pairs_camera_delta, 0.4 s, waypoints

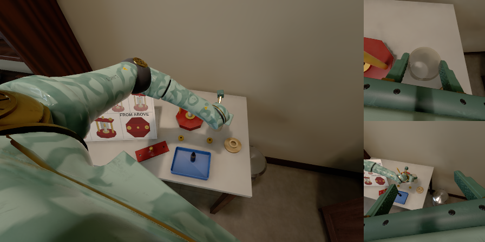R 367 -41 80, -11 -39 91, 97 -23 3, 110. L 178 -27 751, 30 -5 95, 90 35 -27, 58. Base. Head 37 53. Camera 1487, 0 -60 -80

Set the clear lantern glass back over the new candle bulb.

R: position x=+0 y=+1 z=+0 rotation rx=+0.1 ry=+0.0 rz=+0.0 | L: position x=-7 y=-61 z=-47 rotation rx=+0.1 ry=+0.1 rz=-0.1 grip=-5 | base forward=+0 left=+0 turn_left=+0.0
